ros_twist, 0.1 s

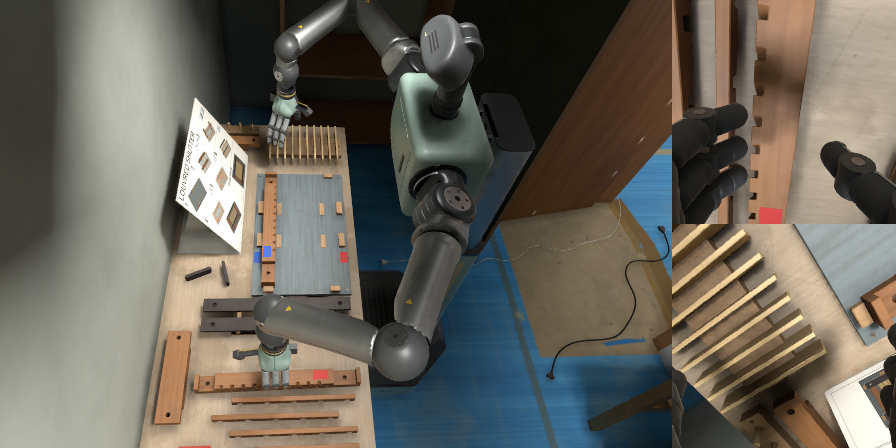R 421 -364 156, -1 0 -100, 50 87 -1, 126, tips 0 -75 145, 23 74 147, 0 74 147, -23 74 147. L 441 433 79, -1 3 -100, 5 -100 -3, 48, tips 0 34 145, 23 -32 147, 0 -32 147, -23 -32 147. Base. Camera 414 855 1289, -10 -58 -81, -99 5 9

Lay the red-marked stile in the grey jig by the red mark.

right_twist: {linear: {x: 0.000, y: 0.000, z: 0.000}, angular: {x: 0.00, y: 0.00, z: 0.00}}
right_gripper: {position: 0.126}
right_thumb: {thumb_x: 0.000, thumb_y: 0.000, thumb_z: 0.000}
right_index: {index_x: 0.000, index_y: 0.000, index_z: 0.000}
right_middle: {middle_x: 0.000, middle_y: 0.000, middle_z: 0.000}
right_ring: {ring_x: 0.000, ring_y: 0.000, ring_z: 0.000}
left_twist: {linear: {x: 0.020, y: 0.031, z: -0.040}, angular: {x: 0.00, y: 0.00, z: -0.08}}
left_gripper: {position: 0.048}
left_thumb: {thumb_x: 0.000, thumb_y: 0.000, thumb_z: 0.000}
left_index: {index_x: 0.000, index_y: 0.000, index_z: 0.000}
left_middle: {middle_x: 0.000, middle_y: 0.000, middle_z: 0.000}
left_ring: {ring_x: 0.000, ring_y: 0.000, ring_z: 0.000}
cmd_vel: {linear: {x: 0.000, y: 0.000}, angular: {z: 0.00}}
